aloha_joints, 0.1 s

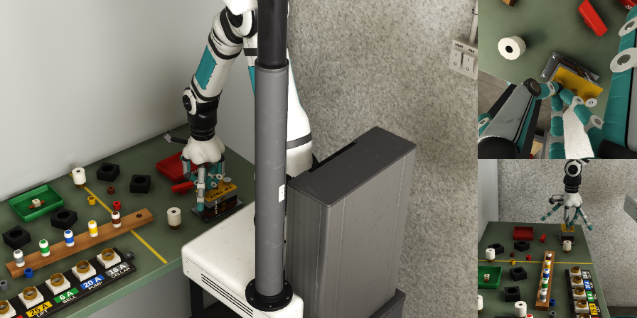R joints 13 14 134 0 32 107, 420 -85 99, 0 0 -100, -51 -86 0, 7, tips 0 -11 146, 112 -36 130, 8 9 147, -7 9 147, -112 -36 130. Torso joints 724. Base. Camera -748 928 1250, 59 -57 -57, -70 -71 -1
[0.232, 0.243, 2.343, -0.002, 0.555, 1.872, 0.04, 0.000, -0.011, 0.146, 0.112, -0.036, 0.130, 0.008, 0.009, 0.147, -0.007, 0.009, 0.147, -0.112, -0.036, 0.130, 0.724, 0.000, 0.000, 0.000]

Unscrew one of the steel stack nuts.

[0.234, 0.241, 2.347, 0.005, 0.552, 2.310, 0.04, 0.000, -0.011, 0.147, 0.113, -0.037, 0.129, 0.007, 0.009, 0.147, -0.006, 0.009, 0.146, -0.113, -0.037, 0.128, 0.724, 0.000, 0.000, 0.000]
